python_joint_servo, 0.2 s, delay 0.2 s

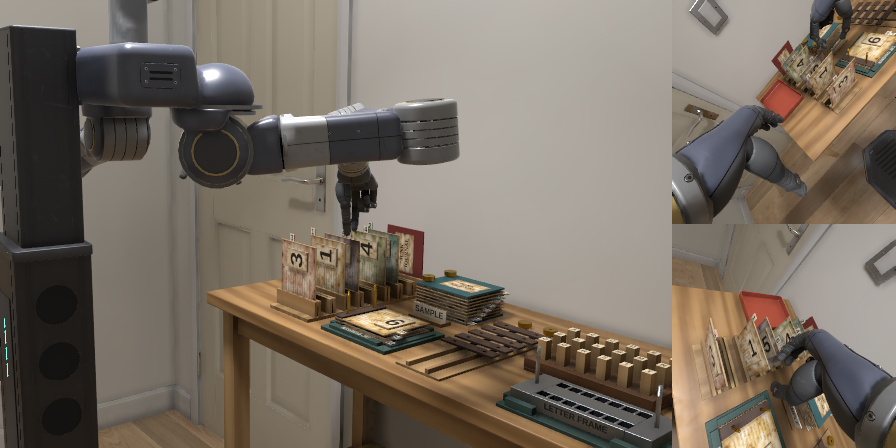R joints 30 96 -89 102 77 -57 30, 477 3 177, 1 -2 -100, 69 72 0, 34, tips 15 22 124, 24 71 125, 7 72 125, -10 41 66, -22 39 60. L joints 88 80 -45 131 99 -103 27, 307 276 259, -12 0 -99, -96 24 12, 96, tips 15 12 123, 21 -106 124, 4 -106 125, -13 -107 122, -28 -104 102. Torso joints 567. Base. Camera -396 -1170 443, 57 80 -18, 81 -58 2
right.servo_j([0.529, 1.676, -1.559, 1.776, 1.346, -0.993, 0.531])
right.gripper.move(0.034)
right.move_thumb(0.015, 0.022, 0.124)
right.move_index(0.024, 0.071, 0.125)
right.move_middle(0.007, 0.072, 0.125)
right.move_ring(-0.010, 0.041, 0.066)
right.move_little(-0.022, 0.039, 0.060)
left.servo_j([1.530, 1.390, -0.792, 2.278, 1.720, -1.793, 0.477])
left.gripper.move(0.096)
left.move_thumb(0.015, 0.012, 0.123)
left.move_index(0.021, -0.106, 0.124)
left.move_middle(0.004, -0.106, 0.125)
left.move_ring(-0.013, -0.107, 0.122)
left.move_little(-0.028, -0.104, 0.102)
torso.move(0.567)
base.move(0.000, 0.000, 0.000)

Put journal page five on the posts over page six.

right.servo_j([0.244, 1.736, -1.631, 1.661, 1.128, -1.219, 1.199])
right.move_little(-0.021, 0.039, 0.060)
left.servo_j([1.532, 1.386, -0.795, 2.280, 1.717, -1.792, 0.475])
torso.move(0.568)
